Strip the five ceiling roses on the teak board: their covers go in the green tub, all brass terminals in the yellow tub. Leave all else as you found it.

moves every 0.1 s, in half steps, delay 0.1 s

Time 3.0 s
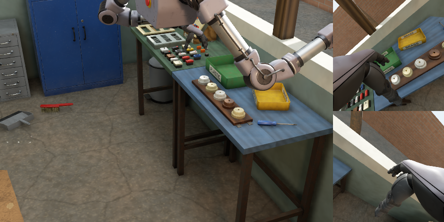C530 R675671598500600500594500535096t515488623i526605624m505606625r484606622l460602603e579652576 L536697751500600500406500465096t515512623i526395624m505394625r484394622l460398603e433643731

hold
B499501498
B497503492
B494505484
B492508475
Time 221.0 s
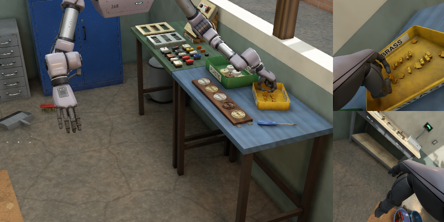C530 R411702585500600500542500409096t515488623i526605624m505606625r484606622l460602603e381683680 L633755742500600499400501506004t511468607i522443610m505455563r488457556l472460550e548685797

L487516506501496502500i500499500
L490510502
L496496500t500502501i500500499
L497480499t500503501i500498500
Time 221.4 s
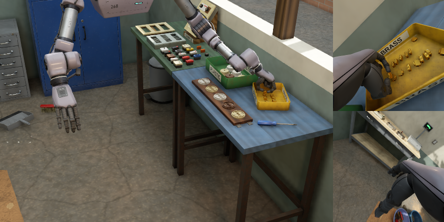C530 R410702585500600500542500409096t515488623i526605624m505606625r484606622l460602603e381683680 L631756743500600499400500505006t510470607i522441610m505455563r488457556l472460550e547685797

L498460501t502506501i501492500m500501503r500501503l500501503
L500444500t503508501i501490500m500501507r500502506l500501504
L500428500t503510502i501489499m500502507r500503506l500501504
L500412500t503510501i501490500m500500506r500501506l500501505
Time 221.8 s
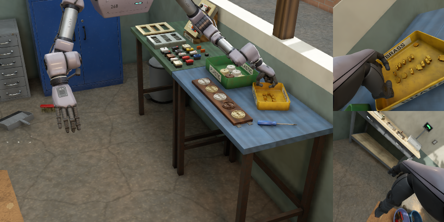C530 R410701585500600500542500409096t515488623i526605624m505606625r484606622l460602603e381683680 L631747743500600499400500505018t513477608i523432610m505457568r489459560l473461554e550682802

L503404501t502510505i501490503m500500505r500500504l500501504
L503402501t501510509i501490508r500500503l500501504
L502416499t500510512i500489511
L499430498t500508510i500494510r500500501
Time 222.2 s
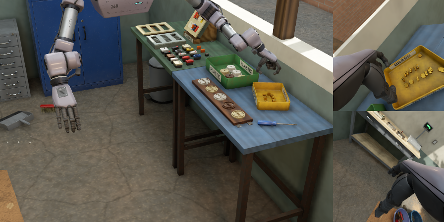C530 R410701585500600500542500409096t515488623i526605624m505606625r484606622l460602603e381683680 L631727743500600500400500505038t515491616i524418616m505457574r489460565l473462559e559668812

L500446500t500503505i500495506
L500460500
L500478500i500499501
hold
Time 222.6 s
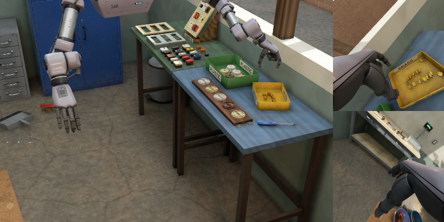C530 R410702585500600500542500409096t515488623i526605624m505606625r484606622l460602603e381683680 L631716743500600500400500505046t515495624i524411624m505457574r489460566l473462560e569651817

hold
hold
hold
hold
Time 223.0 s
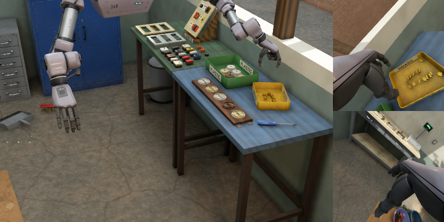C530 R410701585500600500542500409096t515488623i526605624m505606625r484606622l460602603e381683680 L631716743500600500400500505046t515495624i524412625m505457574r489460566l473462560e570648817

hold
hold
hold
hold
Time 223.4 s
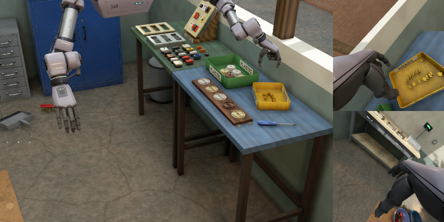C530 R410701585500600500542500409096t515488623i526605624m505606625r484606622l460602603e381683680 L631716743500600500400500505046t515495624i524412625m505457574r489460566l473462560e570648817

hold
hold
hold
hold
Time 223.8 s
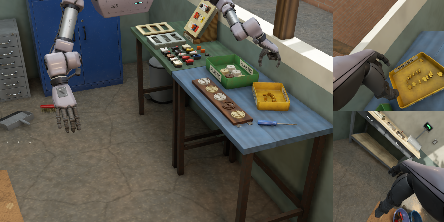C530 R410701585500600500542500409096t515488623i526605624m505606625r484606622l460602603e381683680 L631716743500600500400500505046t515495624i524412625m505457574r489460566l473462560e570648817

done
